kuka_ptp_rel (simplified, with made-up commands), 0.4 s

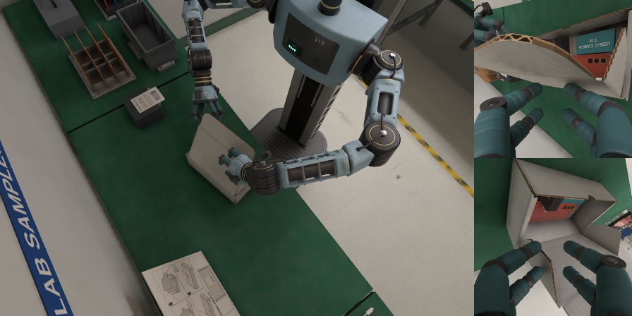R joints 38 67 -52 127 64 -38 -51, 484 -116 153, 52 62 -59, -44 79 43, 26, tips 18 -22 132, 19 20 131, -19 21 131, -19 -21 131. L joints 97 32 -99 68 -45 69 110, 564 60 211, -9 -64 -77, 11 76 -64, 25, tips 19 21 131, 19 -20 131, -19 -20 131, -19 20 131. Torso joints 684. Base. Camera 838 311 1102, -31 -25 -91, -67 74 2

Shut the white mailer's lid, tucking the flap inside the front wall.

R: PTP_REL {A1 11.00, A2 0.18, A3 4.57, A4 -4.86, A5 23.08, A6 -20.34, A7 -7.07}
R: GRIP(25.7)
L: PTP_REL {A1 -0.06, A2 -0.08, A3 0.01, A4 -0.21, A5 0.04, A6 0.08, A7 -0.11}
L: GRIP(25.1)
